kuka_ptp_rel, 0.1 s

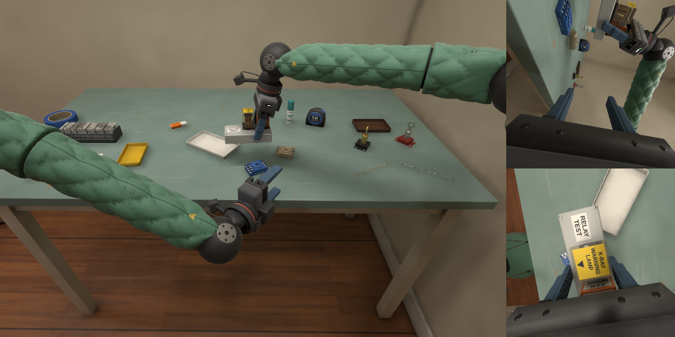R joints 98 37 -100 90 -75 73 -38, 870 -121 109, 0 25 -97, 100 -4 0, 64. L joints 97 24 -125 130 -28 -69 30, 637 -134 101, 74 -67 -1, 0 0 100, 60. Torso joints 562. Camera 150 -14 533, 78 -11 -62, -13 -99 0

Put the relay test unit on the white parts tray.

R: PTP_REL {A1 0.08, A2 -1.41, A3 -0.42, A4 -1.02, A5 -0.71, A6 -0.95, A7 4.35}
R: GRIP(53.9)
L: PTP_REL {A1 -0.07, A2 -0.03, A3 -0.03, A4 -0.04, A5 -0.07, A6 -0.03, A7 0.00}
SET_torso({t1 0.8})
